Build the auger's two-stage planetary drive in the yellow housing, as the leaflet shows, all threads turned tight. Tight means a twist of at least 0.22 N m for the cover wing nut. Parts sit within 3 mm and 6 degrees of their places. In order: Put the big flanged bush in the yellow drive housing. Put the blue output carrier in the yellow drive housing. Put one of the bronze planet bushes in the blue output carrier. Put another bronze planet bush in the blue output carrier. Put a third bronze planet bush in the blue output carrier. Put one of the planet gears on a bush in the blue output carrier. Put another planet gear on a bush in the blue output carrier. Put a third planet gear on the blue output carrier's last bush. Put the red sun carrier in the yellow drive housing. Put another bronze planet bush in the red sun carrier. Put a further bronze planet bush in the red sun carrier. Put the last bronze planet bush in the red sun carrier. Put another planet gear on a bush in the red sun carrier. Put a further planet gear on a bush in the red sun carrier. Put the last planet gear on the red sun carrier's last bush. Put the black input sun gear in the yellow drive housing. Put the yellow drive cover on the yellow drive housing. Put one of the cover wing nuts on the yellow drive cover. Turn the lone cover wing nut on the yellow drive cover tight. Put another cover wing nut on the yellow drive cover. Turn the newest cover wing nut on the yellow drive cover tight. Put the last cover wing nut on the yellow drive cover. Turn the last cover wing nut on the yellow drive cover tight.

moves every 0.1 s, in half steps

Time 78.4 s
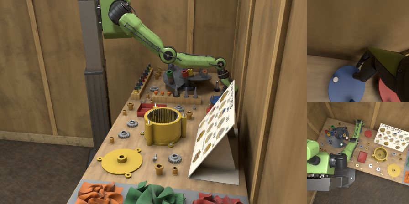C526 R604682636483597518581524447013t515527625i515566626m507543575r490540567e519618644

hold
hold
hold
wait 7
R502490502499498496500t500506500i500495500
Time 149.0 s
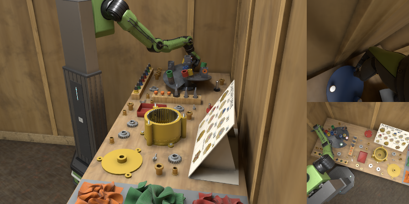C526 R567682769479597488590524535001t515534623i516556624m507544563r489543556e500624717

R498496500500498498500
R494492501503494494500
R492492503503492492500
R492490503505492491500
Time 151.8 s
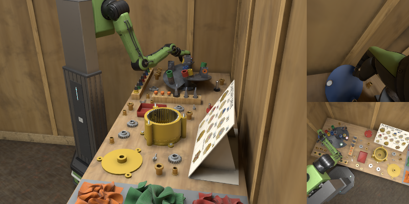C526 R556669768531592524573461556002t518533624i516555624m507544563r489543556e476644687

R493446507510494487500
R491444505510496487500
R492442503509498491500
R494436503507500495500
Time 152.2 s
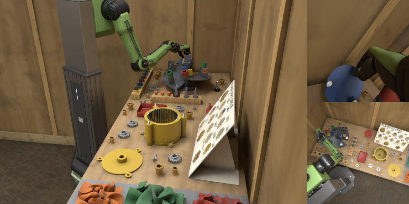C526 R556658769538587531568451555002t517533624i516555624m507544563r489543556e476644684

R494430501
R496422501500502500500
R496420501500504500500t504542476
R494422501
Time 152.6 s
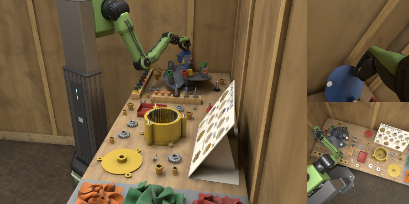C526 R556643769540587530569450553002t517533624i516555624m507544563r490543556e480642685

R494422501500504502500
R496420499500504502500
R504422497500506500500
R511428491500508500500
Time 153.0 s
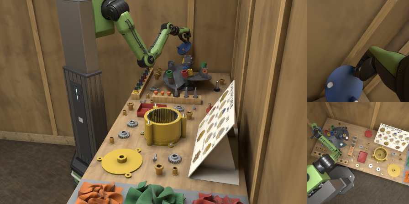C526 R557628768541587529571450550002t516533624i516555624m507544563r489543556e486640689

R516436488500508502500
R518446486500508502500
R516458488500508500500
R509468491
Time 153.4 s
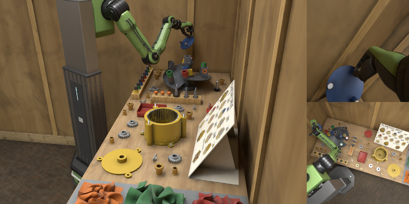C526 R561619765542587526574450546002t516533624i516555624m507544563r489543556e493636691

R502480496
hold
R496494499500500502500
hold
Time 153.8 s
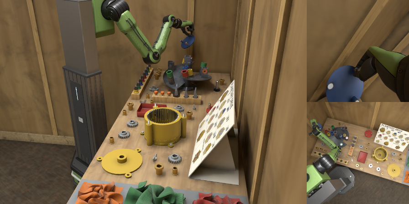C526 R562618765543587526574450545002t516533624i516555624m507544563r489543556e494635692

hold
hold
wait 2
B499500500
B498500500
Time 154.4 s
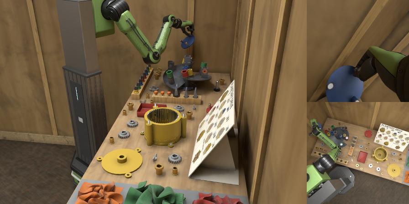C526 R562618765543587526574450545002t516533624i516555624m507544563r489543556e494635692

B497500500
B497500501
B496500501
B496500501
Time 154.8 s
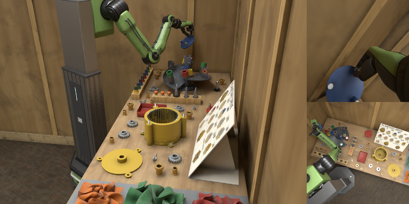C526 R561618764543587526574450545002t516533624i516555624m507544563r489543556e493635690

B495500501
B495500500
B494500500
B494500500
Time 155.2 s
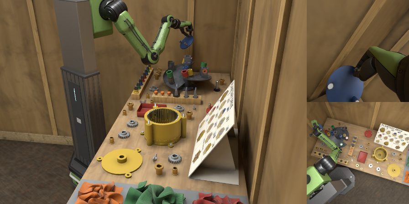C526 R559618762543587526574450545002t516533624i516555624m507544563r489543556e492635689

B493500501
B492500501
B492500501
B491500500
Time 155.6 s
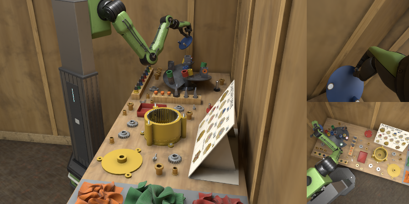C526 R557618760543587526574450545002t516533624i516555624m507544563r489543556e490635687

B491500500
B490500500
B490500501
B489500501
